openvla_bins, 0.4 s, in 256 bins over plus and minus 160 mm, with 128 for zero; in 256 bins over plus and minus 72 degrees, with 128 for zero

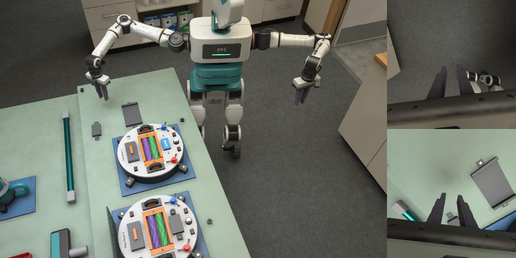R -523 -186 1893, 1 64 77, 88 36 -31, 30. L 560 -144 1721, 1 64 77, -93 28 -23, 25. Base. Camera 1440, -1 -64 -77

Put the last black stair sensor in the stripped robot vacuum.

71 97 170 128 114 111 60 128 128 128 128 128 128 50 128 128 128
